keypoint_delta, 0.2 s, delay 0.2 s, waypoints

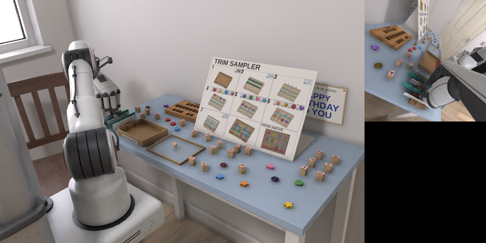R -353 585 1351, -1 100 -1, 67 0 -75, 0, tips 22 57 176, 24 76 178, 9 62 101, -14 57 90, -30 56 81. Base. Camera 623, -4 43 90, 100 8 0

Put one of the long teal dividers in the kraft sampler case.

R499479499499501505504500498t501508497i501491497m500500493r499501494l500501495 B500500500
